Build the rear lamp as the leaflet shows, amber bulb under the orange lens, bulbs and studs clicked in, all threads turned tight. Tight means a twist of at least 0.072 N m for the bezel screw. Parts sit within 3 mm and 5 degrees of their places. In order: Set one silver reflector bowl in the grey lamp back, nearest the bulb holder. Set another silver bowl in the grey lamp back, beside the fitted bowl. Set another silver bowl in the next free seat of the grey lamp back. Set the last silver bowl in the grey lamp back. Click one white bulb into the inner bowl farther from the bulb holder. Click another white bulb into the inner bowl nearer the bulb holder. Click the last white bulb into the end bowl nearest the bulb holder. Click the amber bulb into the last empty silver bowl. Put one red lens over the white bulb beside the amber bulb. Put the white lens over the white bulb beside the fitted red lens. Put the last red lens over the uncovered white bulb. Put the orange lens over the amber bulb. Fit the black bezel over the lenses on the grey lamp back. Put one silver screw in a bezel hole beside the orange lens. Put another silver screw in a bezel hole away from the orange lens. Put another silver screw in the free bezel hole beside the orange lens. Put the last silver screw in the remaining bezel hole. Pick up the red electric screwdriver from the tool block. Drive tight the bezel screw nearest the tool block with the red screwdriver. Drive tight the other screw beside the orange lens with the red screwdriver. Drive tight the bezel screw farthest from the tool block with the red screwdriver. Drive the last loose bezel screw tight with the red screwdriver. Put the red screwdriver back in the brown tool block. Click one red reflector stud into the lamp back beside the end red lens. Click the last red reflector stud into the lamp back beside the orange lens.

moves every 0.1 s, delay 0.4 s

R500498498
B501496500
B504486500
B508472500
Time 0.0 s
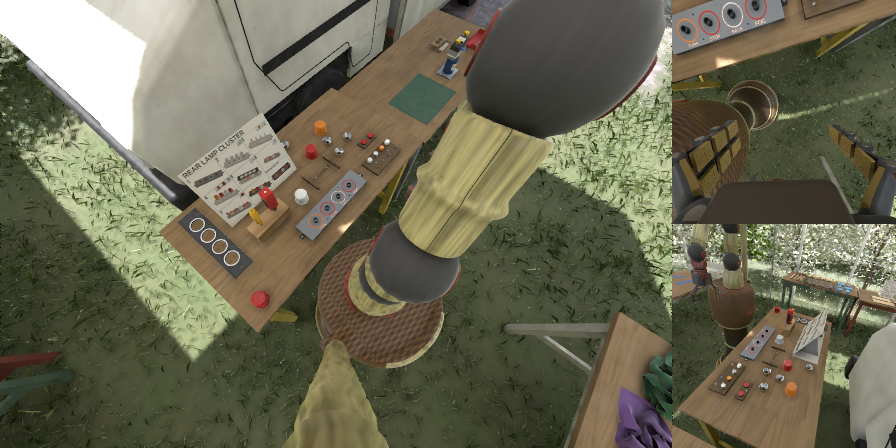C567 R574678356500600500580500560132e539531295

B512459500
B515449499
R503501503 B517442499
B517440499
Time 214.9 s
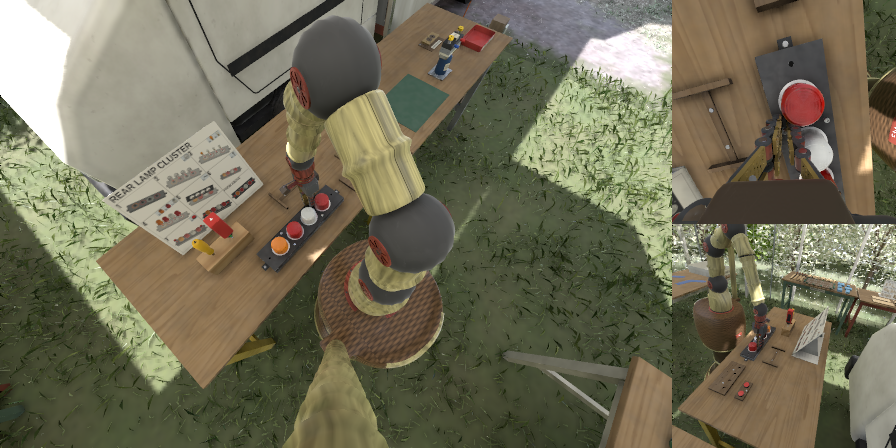C567 R472711363500600500562500421007e500550320

hold
hold
R501500499
R502501500
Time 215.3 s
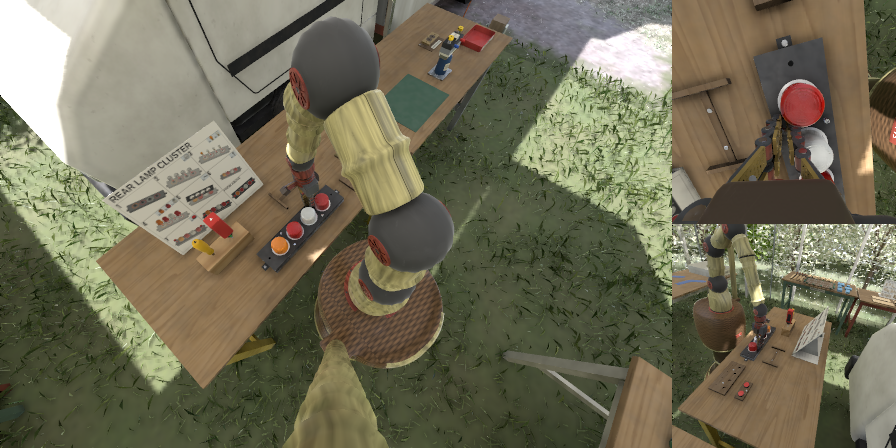C567 R472712363500600500562500421007e499550321

R502501500
R502500499500500500510
R502500499500500500507
hold
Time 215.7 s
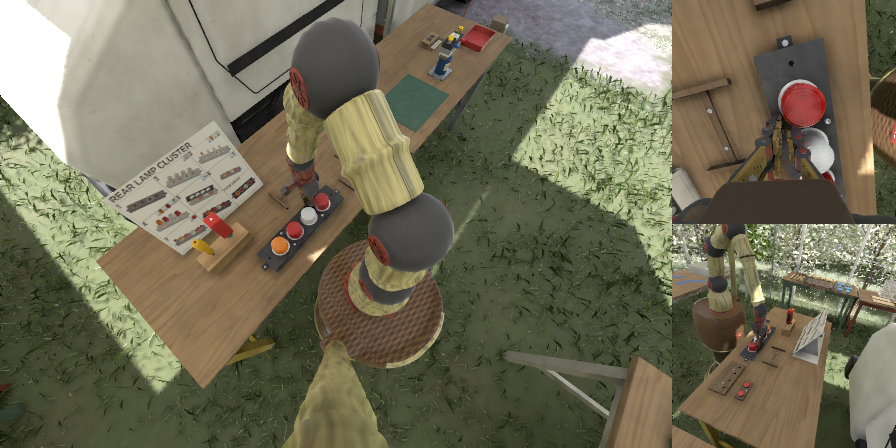C567 R472712363500600500562500421007e499550321

hold
hold
R501499500
hold
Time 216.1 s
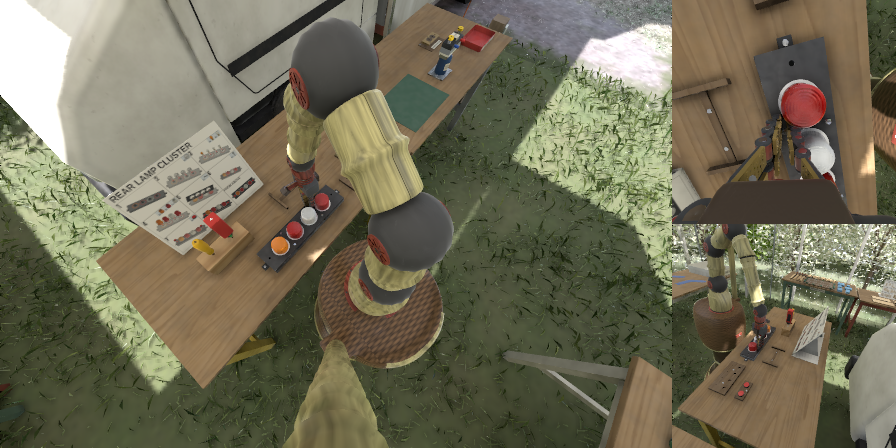C567 R472712363500600500562500421007e499551321

hold
hold
hold
hold
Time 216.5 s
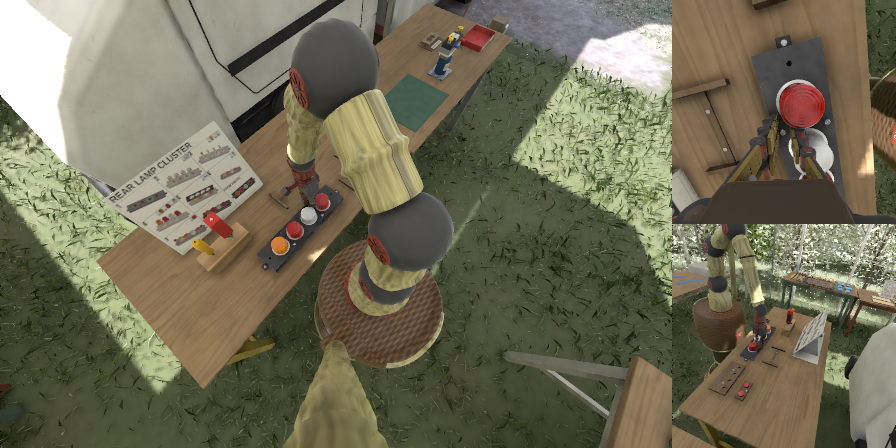C567 R473712363500600500562500421017e499551321

hold
hold
hold
hold
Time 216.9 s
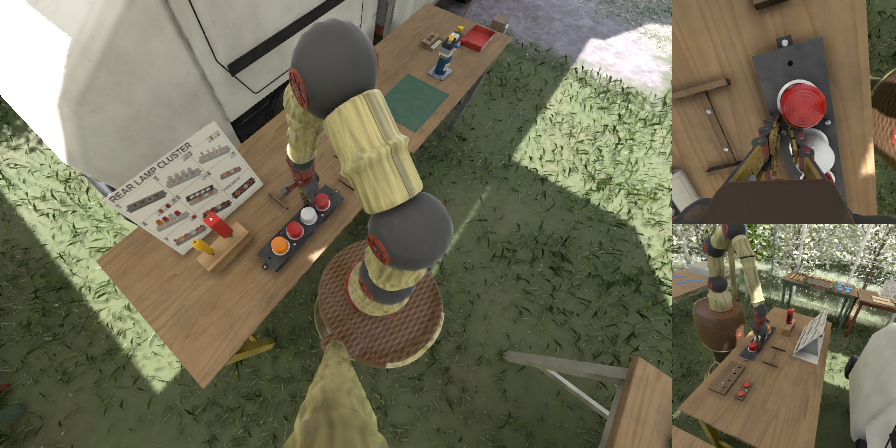C567 R472712363500600500562500421014e499551321

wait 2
R501487499
R501473499
R501458500
R501450499
R499445499
R497444498
R495444497
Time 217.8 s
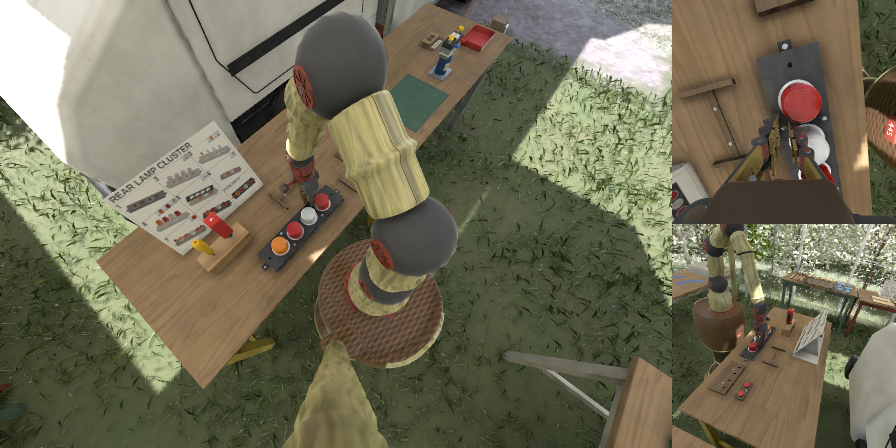C567 R473706363500600500562500421015e501548318

R492445496
R488446493
R484448490499500499540
R478452487500498499540
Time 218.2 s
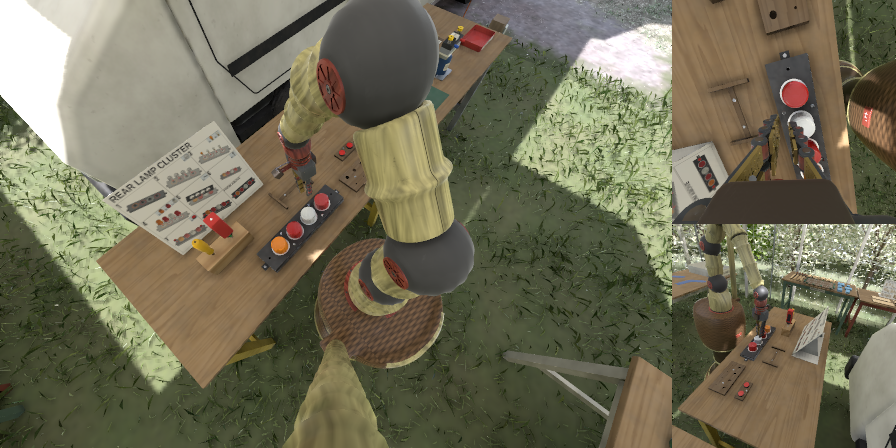C567 R471683363499600501562501421015e509537305

R471458484500496500540
R463467479499495500540
R458478476499496500540
R454489474499496500540
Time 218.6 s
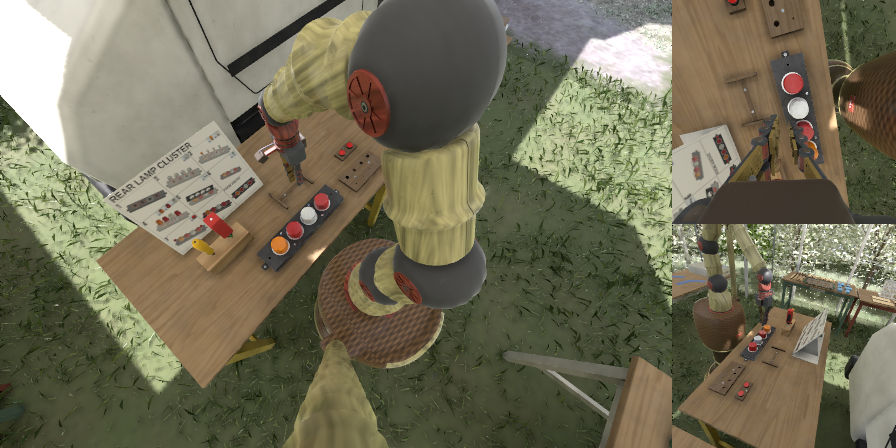C567 R465662359500600501562500422015e515531292

R453496473499495501536
R452499473499495501500
R453499473499495501500
R453499473499496501500
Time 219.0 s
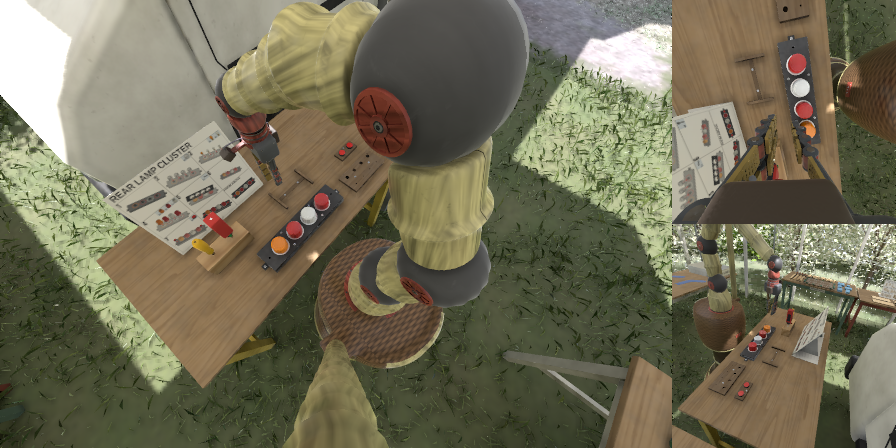C567 R449650351501600501567500425026e515529287

R453500473500496501500
R453502473500495501500
R454504473499495501500
R459509476499497501500
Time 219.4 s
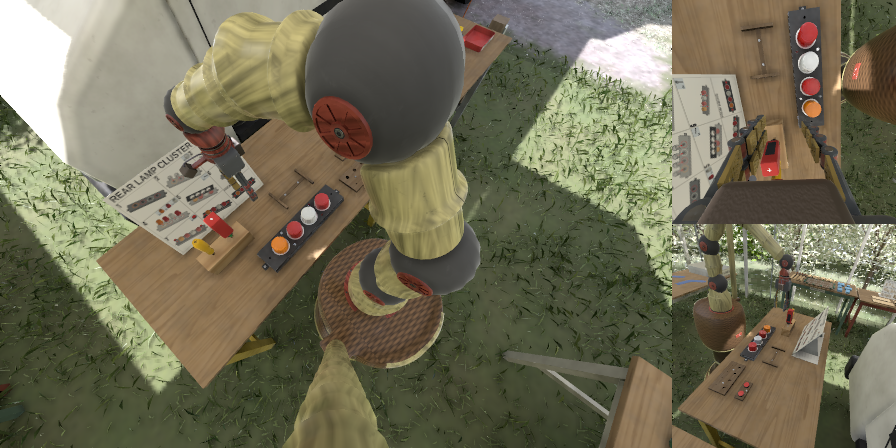C567 R430650340501600500572500430058e508530289

R467513481
R481514488
R492513494
R499509498
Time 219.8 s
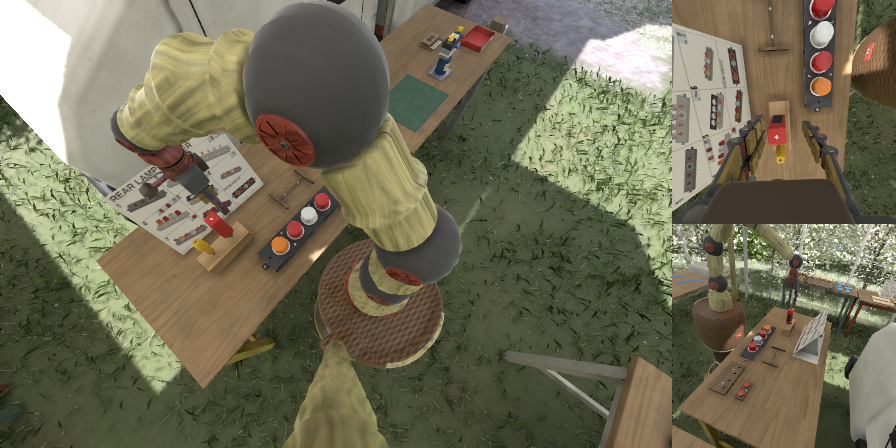C567 R410651329501600500576499435058e496533290

R502505500
R502502500
hold
hold
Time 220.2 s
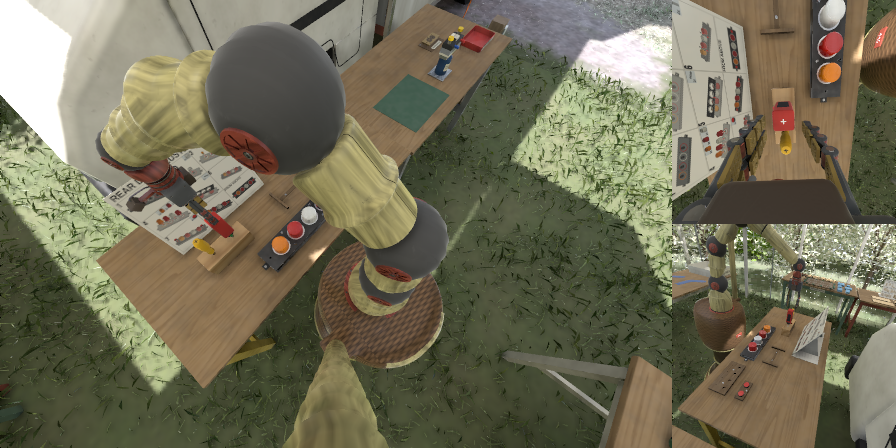C567 R403657325501600500576500435058e489536291

hold
hold
hold
hold
hold
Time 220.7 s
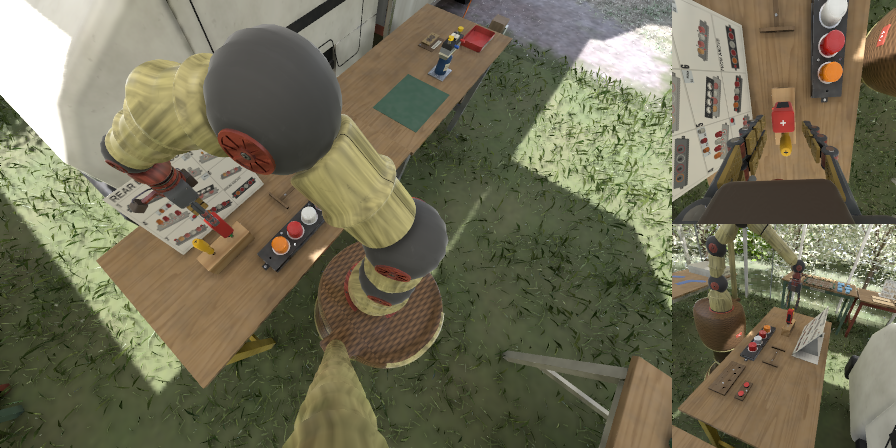C567 R403659324500600500576500435058e488537291

hold
R501509500
R501520500
R501530500
R501532500
R502534499
R502532499
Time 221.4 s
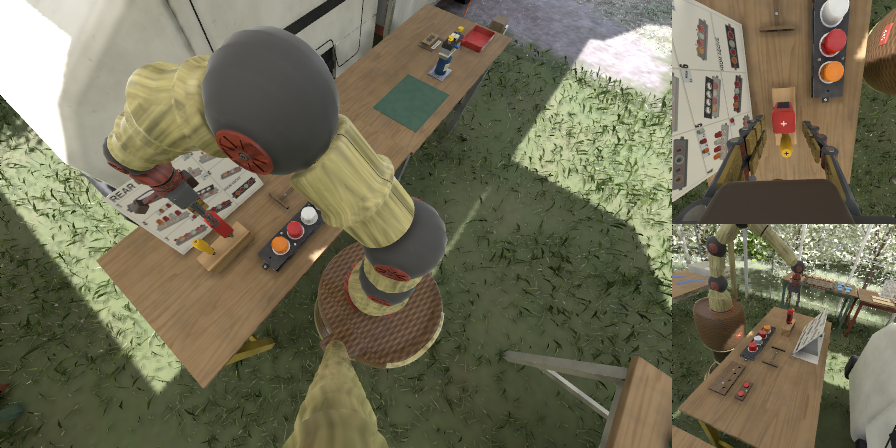C567 R403661325500600500576500435058e487537291

R502529499
R502524500
R502517500
R501510500
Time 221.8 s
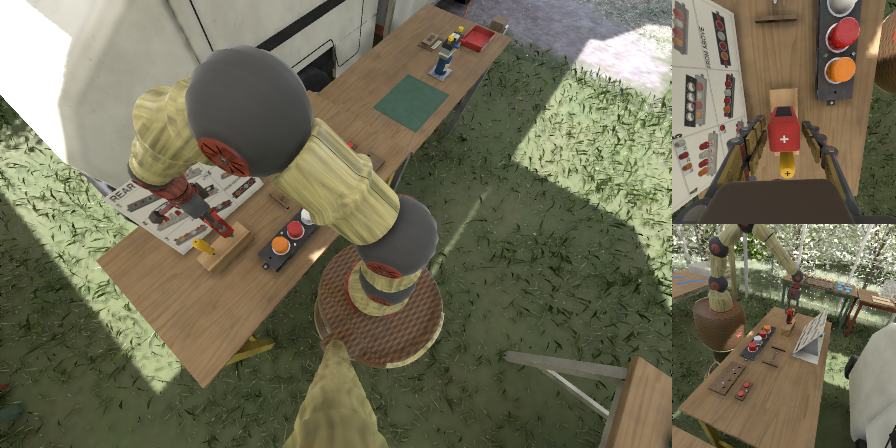C567 R403676324501600500576499435058e481542294

hold
hold
R502498500
R502499500500500501460
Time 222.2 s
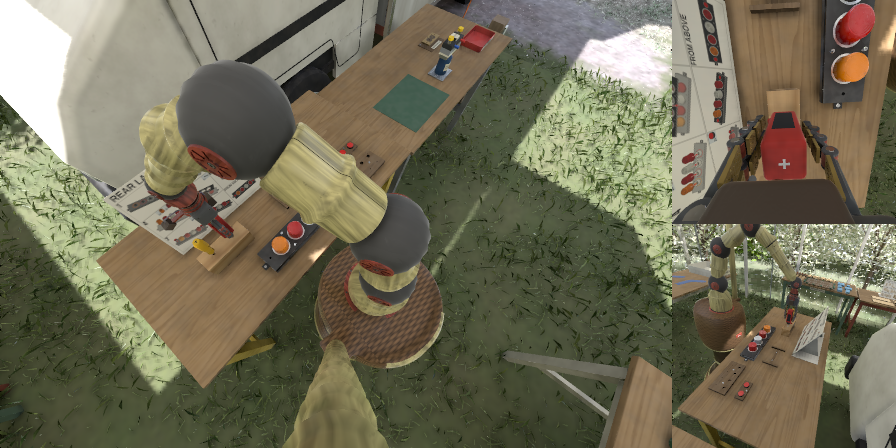C567 R403686324501600500576500435058e476546296

R501499500500500500460
R501498500500500500460
hold
hold
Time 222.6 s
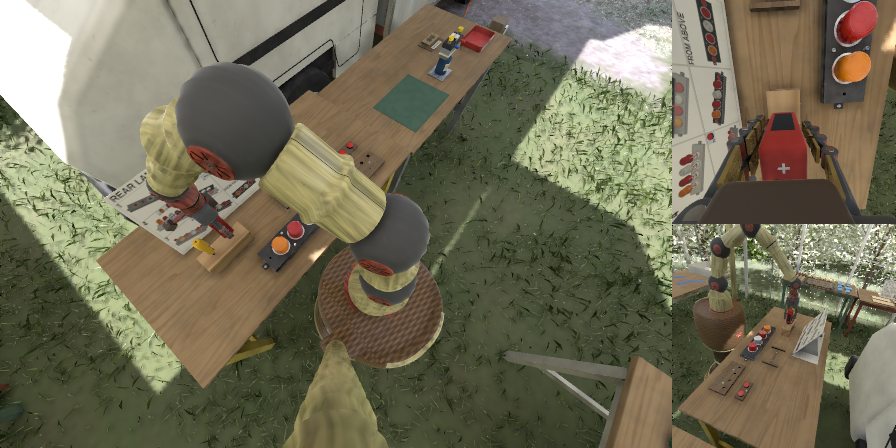C567 R403686324500600500576500435058e475546296

R502498499500500500460
R502498499500500500460
R501498500500500500460
R501498500500500500490
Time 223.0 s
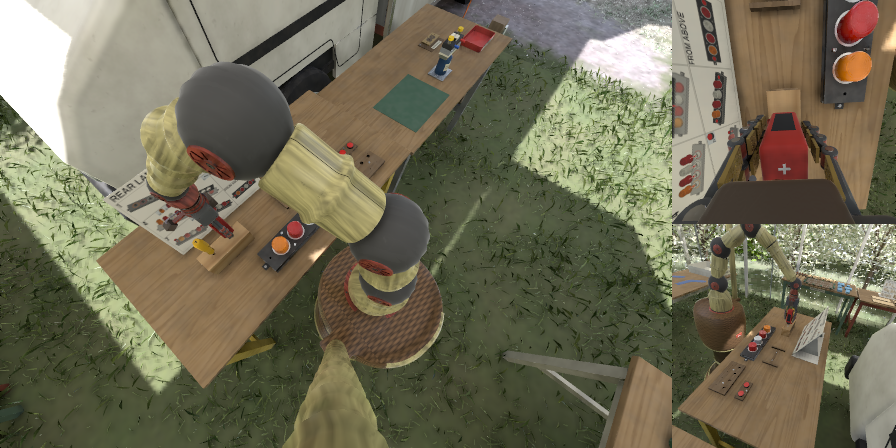C567 R403686325500600500576500435055e475546296

R501498500500500500490
R502498500500500501490
hold
hold
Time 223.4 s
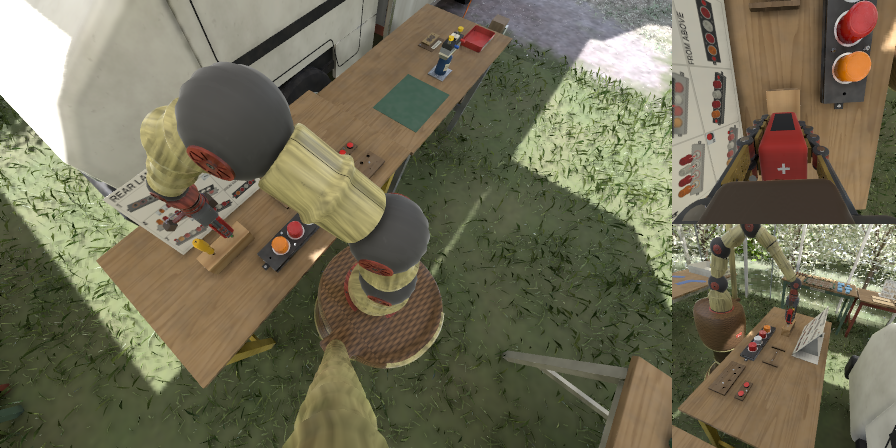C567 R403686324500600500576500435041e475546296

hold
hold
hold
R501487500
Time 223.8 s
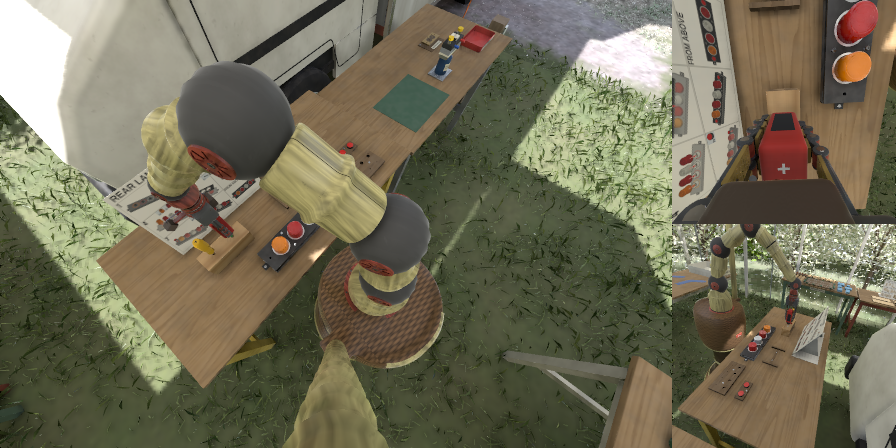C567 R403686324500600500576500435041e476546296

R501474500
R501459500
R502452500
R503454500
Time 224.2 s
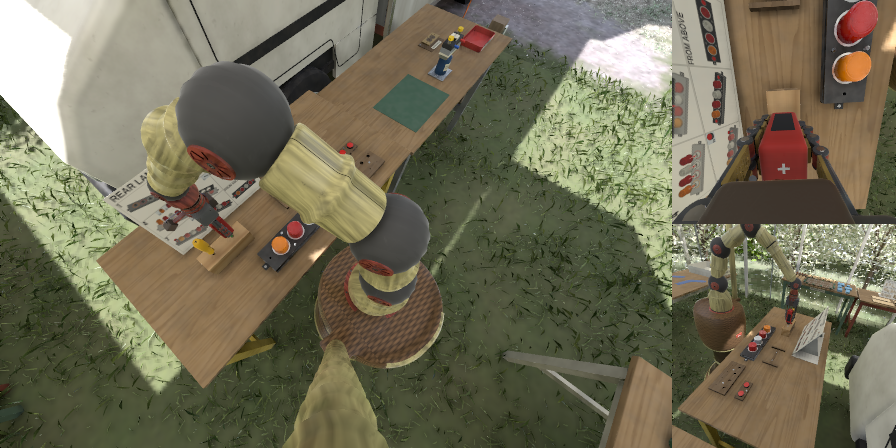C567 R403686324500600500576500435041e476546296

R506461500
R517472503
R530480505
R544488507
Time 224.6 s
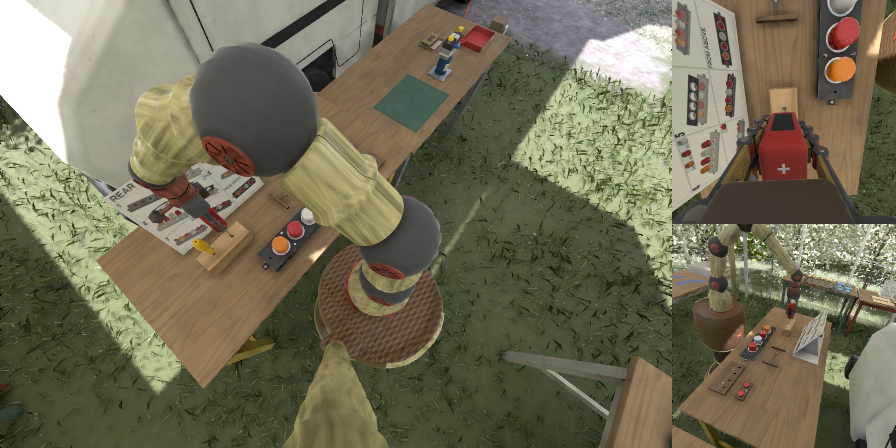C567 R403670324499600500576501435041e483541293

R552493508
R554498508
R553502508
R550510508
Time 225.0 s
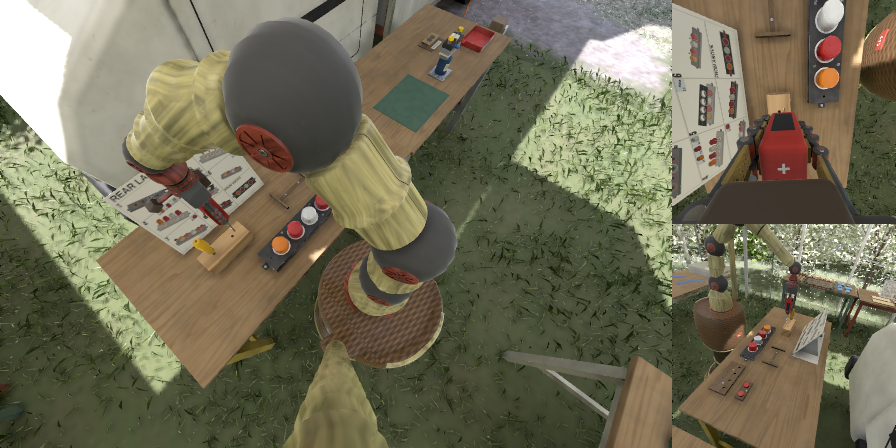C567 R412661326499600500576501435041e492535291

R546518507
R535524506
R523527504
R511523501
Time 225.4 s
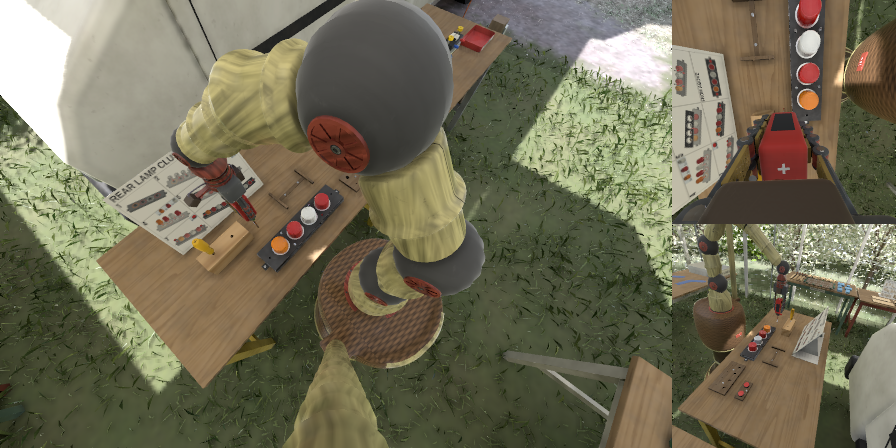C567 R432661330499600500576501435041e506531287

R505516500
R502507500
R502503500
hold
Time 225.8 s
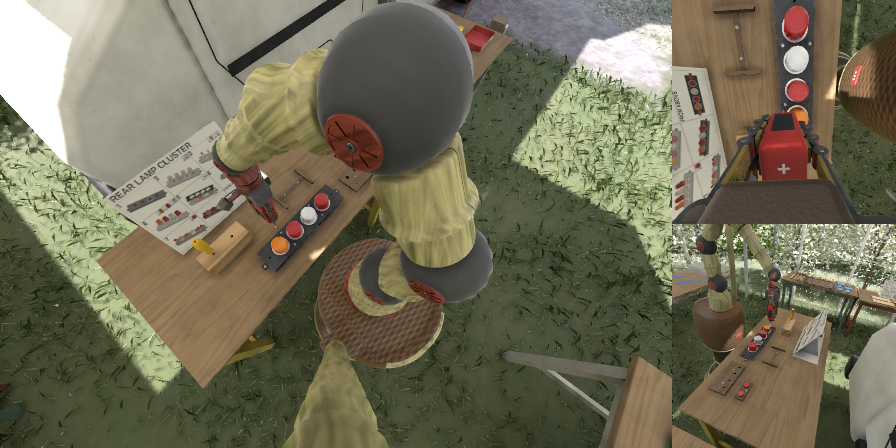C567 R444672332500600500576500435041e509532288

hold
hold
R501501499
R502504499
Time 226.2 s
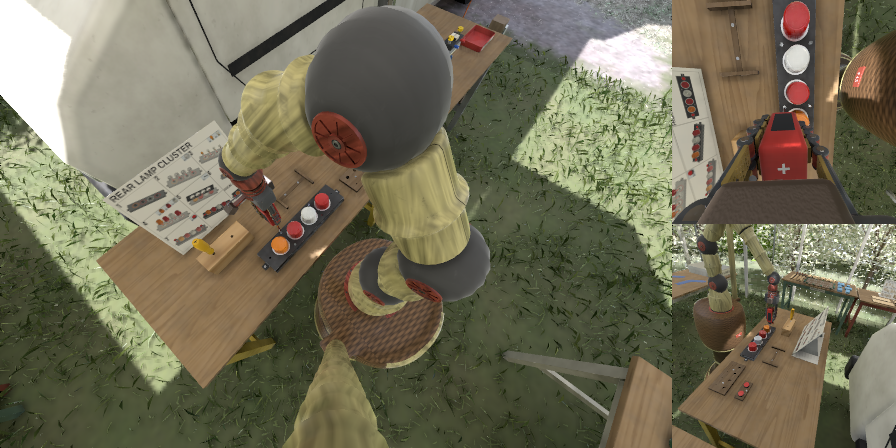C567 R445676332500600500576500435041e507533289

R502506499
R501505500
R501505500
R501504500
R502505500
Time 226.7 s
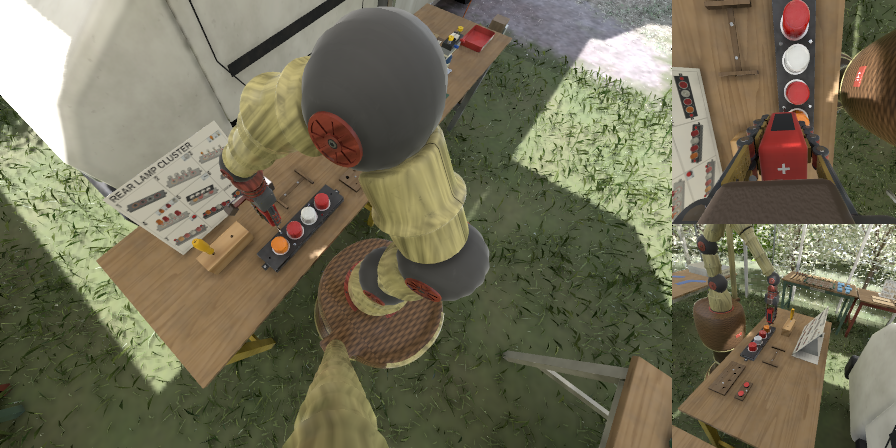C567 R445677332500600500576500435041e506534290

R502506500
hold
hold
hold
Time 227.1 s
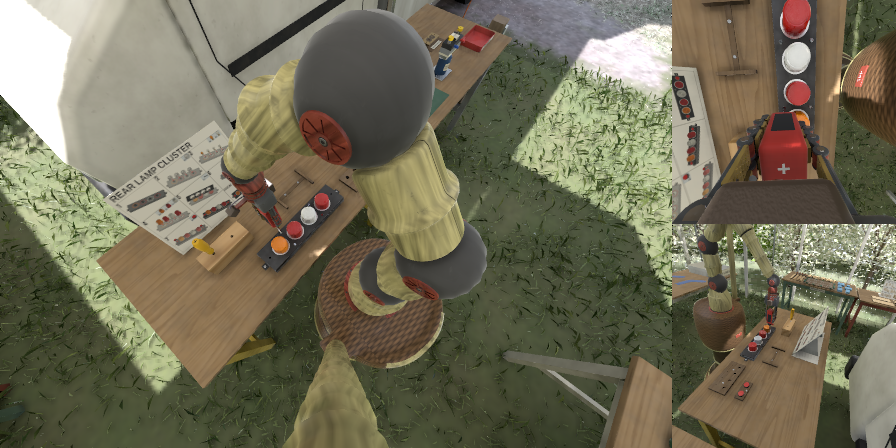C567 R445680332500600500576500435041e504534291

hold
Re494500504
hold
hold
